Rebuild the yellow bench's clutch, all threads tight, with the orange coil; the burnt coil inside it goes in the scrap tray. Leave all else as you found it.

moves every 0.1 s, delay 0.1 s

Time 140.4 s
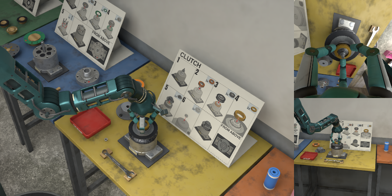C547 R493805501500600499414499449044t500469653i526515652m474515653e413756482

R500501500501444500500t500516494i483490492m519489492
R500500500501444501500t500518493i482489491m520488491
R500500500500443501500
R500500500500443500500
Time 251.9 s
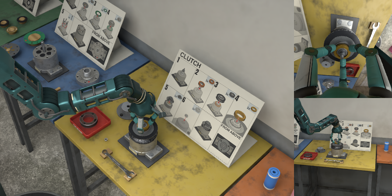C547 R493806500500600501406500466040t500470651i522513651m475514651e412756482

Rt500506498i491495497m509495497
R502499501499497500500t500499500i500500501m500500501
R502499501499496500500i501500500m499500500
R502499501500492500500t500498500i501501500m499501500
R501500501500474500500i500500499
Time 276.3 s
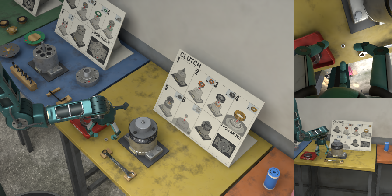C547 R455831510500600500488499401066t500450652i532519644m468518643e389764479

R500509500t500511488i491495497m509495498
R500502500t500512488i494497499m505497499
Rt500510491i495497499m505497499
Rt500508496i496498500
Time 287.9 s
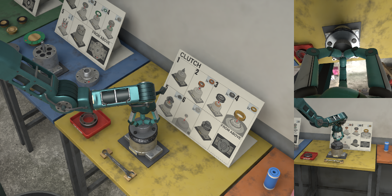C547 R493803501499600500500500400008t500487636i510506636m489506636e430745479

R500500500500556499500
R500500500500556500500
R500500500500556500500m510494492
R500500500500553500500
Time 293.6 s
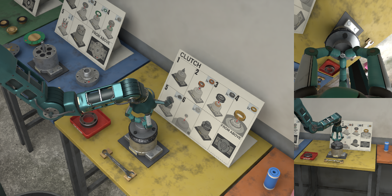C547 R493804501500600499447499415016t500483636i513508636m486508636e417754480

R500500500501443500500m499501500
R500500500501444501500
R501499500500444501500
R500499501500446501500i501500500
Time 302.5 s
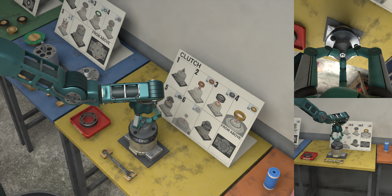C547 R493804500501600500562499422018t500482636i515509636m485509636e437737481

R499499501500488501500
hold
R500500500500500500500
hold
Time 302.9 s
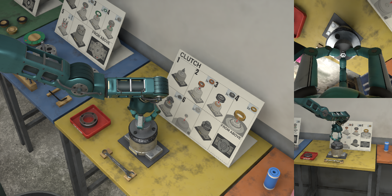C547 R493804501500600500577500436018t500482637i515509636m485509636e443729483

hold
R500500500
hold
R500500500500501500500t500505500i496498500m504498500
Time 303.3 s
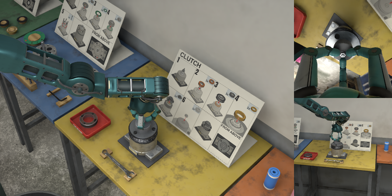C547 R493804501500600500577500436018t500482637i515509636m485509636e443729483

R500500499500502500500
R500500499500503500500t500505500i496497500m504498500
R500500500500504500500t500499500i496497500m504498500
R500500500500515500500t500499500i500500499m504498500
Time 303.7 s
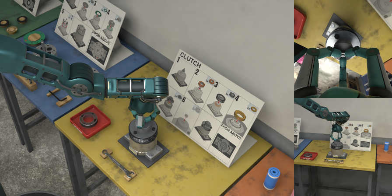C547 R493804501500600500575500433011t500487637i512507637m488507636e443729482

R500500500500535499500t500502499i498499499m501499499
R500501500500550499500t500506497i495497496m505497496
R499501500500556500500t500509495i491495494m508495493
R500501500501557500500t500509494i490494493m509494492
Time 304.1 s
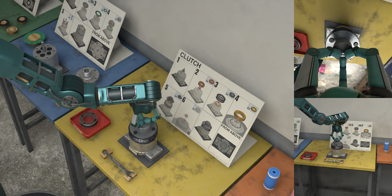C547 R493803501500600499530499405009t500486637i511506636m489506636e435740480

R500501500501557500500i491494493
R500501500500556499500
R500501500500556499500
R500501500500556499500
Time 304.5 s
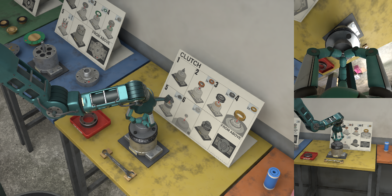C547 R493804501499600500451499413008t500487637i511506636m490506636e421751479

R500501500500556500500
R501500500500544499500
R501500500500523499500
hold
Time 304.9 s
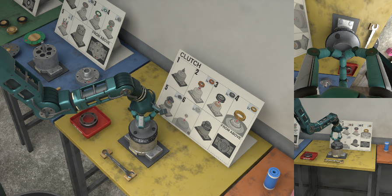C547 R493804501500600500406500465008t500487636i511506636m489506636e413756482

Rt500506496i493495495m508495493
Ri494496496m507495494
R500500500500499500500t500503498i497498498m504497497
R500500500500497500500t500499500i499500500m501500500
R500501500500496500500i501500500m499500500
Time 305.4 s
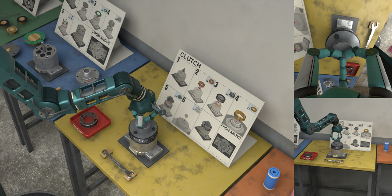C547 R493803501500600500406500466008t500487636i511506636m489506636e412756483

R500501500500496500500t500498500i502501500m498501500
R500501500500485500500t500498500i503501500m498501500
R500501499500465501500t500497500i503502500m497502500
R500501499500450501500t500496500
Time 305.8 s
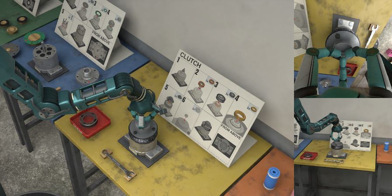C547 R493804501500600500410500456012t500485636i512507636m488507636e413756482

R501500500500445500500i502501500
R501499500500444500500t500499500
R501499500501444500500m499501500
R501500500501444500500
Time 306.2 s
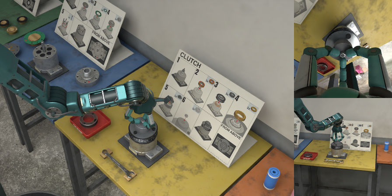C547 R493804501500600499466499406018t500482636i515508636m486508636e421751479

R500500500500444501500
R500500500500444501500
R501499501500446500500
R500499501500456500500
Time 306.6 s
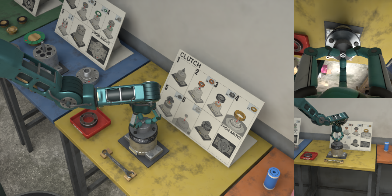C547 R493804501500600499545499411019t500482636i515509636m485509637e435739480

R499499501500477501500
R499500500500493501500
hold
hold
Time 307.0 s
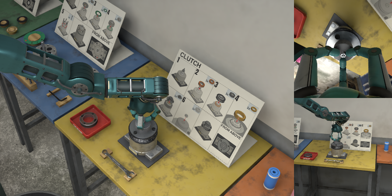C547 R493804501500600500577500436019t500482636i515509636m485509637e443729483

R501500500500502500500t500505500i496498500m504497500
R501500500500503500500
R500500500500504500500t500505500i496498500m504497500
R500500500500507500500t500504500i496498500m505497500
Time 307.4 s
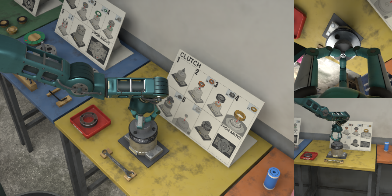C547 R493804501500600500575500434013t500486637i513507636m487507637e443729483

R500500500500525499500t500501499i498499499m502499499
R500500499500544499500t500503497i495497496m506497495
R500501499500554500500t500506495i492495493m509495492
R500501500501557500500t500508494i490494492m510494492
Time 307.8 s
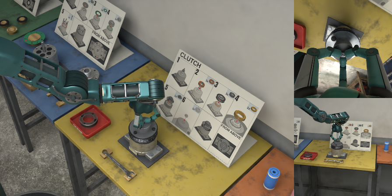C547 R493804501501600499549499413010t500486637i511507637m489506637e436738480

R500500500501557499500t500507495i491495493m509495493
R500500500501556499500
R500500500500556500500
R501500500500556500500
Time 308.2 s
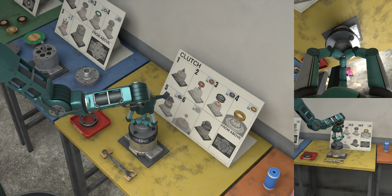C547 R493804501500600500469500405008t500487636i511506636m489506636e422751479

R501500500500556499500
R501500500500552499500
R501500500500533499500
R501500500500513499500
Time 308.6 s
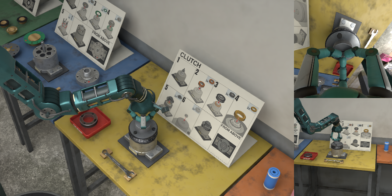C547 R493804501500600500410500456008t500487636i511506636m489506636e413756482

hold
R501500500
Rt500505497i493496495m507496495
R501500500500498501500t500502499i498499498m503498498
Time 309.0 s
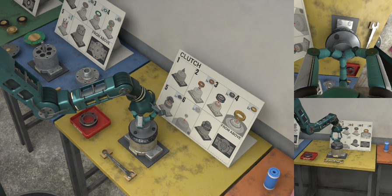C547 R493804501501600500406501467008t500488635i511506636m489506636e412756483

R501500500500496501500t500499500i501500500m499500500
R501500500500496501500t500498500i501501500
R500501500500492501500t500497500i502501500m498501500
R500501500500475501500t500497500i502501500m498501499
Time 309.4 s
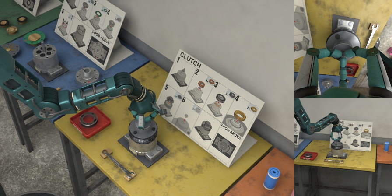C547 R493804501500600500407500463011t500486636i512507636m488507637e413756483

R500501500500456500500t500497500i503502500m498501499
R500500500500446500500
R500500500501444500500i501501500
R500499500501444501500
